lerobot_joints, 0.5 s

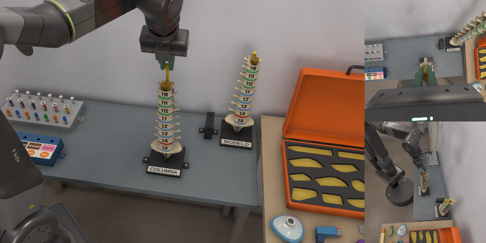R joints -14 15 76 9 73 -29, 539 85 404, 24 21 -95, 66 -75 0, 11. Torso joints 413. Base. Camera 110 -445 903, 47 50 -72, 75 -66 3
{"j1.pos": -13.7, "j2.pos": 14.8, "j3.pos": 76.0, "j4.pos": 9.0, "j5.pos": 72.6, "j6.pos": -28.7, "grip.pos": 10, "t1.pos": 412.6, "forward.pos": 0.0, "left.pos": 0.0, "turn_left.pos": 0.0}

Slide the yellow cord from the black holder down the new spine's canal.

{"j1.pos": -13.8, "j2.pos": 16.1, "j3.pos": 80.6, "j4.pos": 9.4, "j5.pos": 66.9, "j6.pos": -29.7, "grip.pos": 8, "t1.pos": 412.6, "forward.pos": 0.1, "left.pos": -0.1, "turn_left.pos": 0.0}
